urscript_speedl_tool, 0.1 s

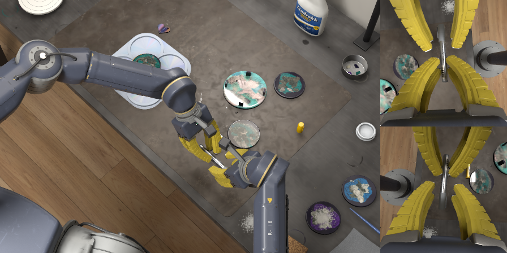R 61 1553 714, -42 80 43, 72 0 69, 41. L 24 1555 752, 36 86 -37, -71 0 -70, 12. Camera 1634, -2 88 47, 100 2 0

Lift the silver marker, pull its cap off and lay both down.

speedl(in_tool([0.000, 0.000, 0.000, 0.00, 0.00, 0.00]), a=5) # right
rq_move(237) # right
speedl(in_tool([0.000, 0.000, 0.000, 0.00, 0.00, 0.00]), a=5) # left
rq_move(238) # left
